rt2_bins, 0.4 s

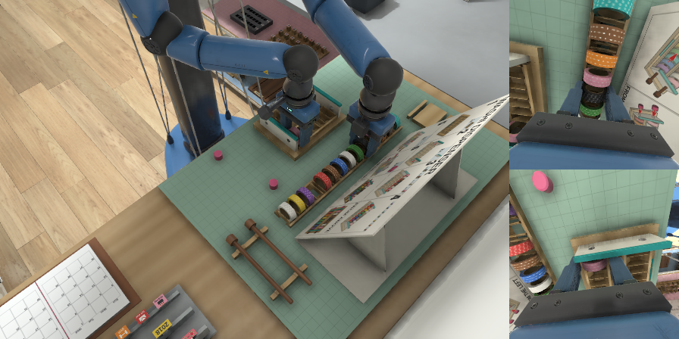R 441 -41 57, 0 0 -100, -100 0 0, 52. L 573 60 42, 0 0 -100, 100 -1 0, 42. Base. Camera 856 -507 832, -44 34 -83, 67 74 -5

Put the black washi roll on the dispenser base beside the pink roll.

0 131 125 156 128 128 128 114 126 127 167 128 128 128 152 128 128 128
